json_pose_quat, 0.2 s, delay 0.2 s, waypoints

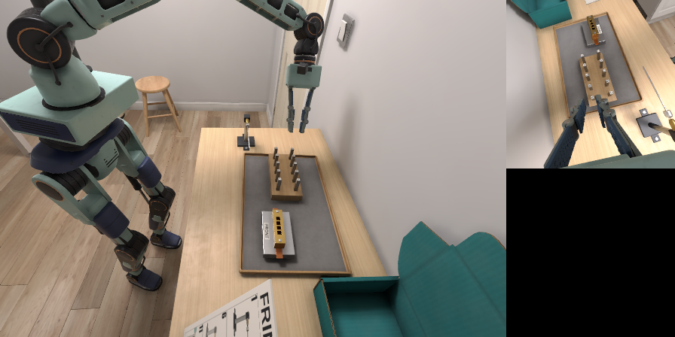R 644 184 157, 9 -43 -90, -97 -23 1, 24. Base. Camera 625 -472 586, -12 70 -71, 97 22 6
{"arm": {"position": [0.644, 0.184, 0.157], "rotation": [0.145, 0.766, -0.603, 0.172], "gripper": 0.024}, "base": [0.000, 0.000, 0.000]}

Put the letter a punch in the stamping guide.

{"arm": {"position": [0.646, 0.183, 0.134], "rotation": [0.144, 0.768, -0.598, 0.177]}}
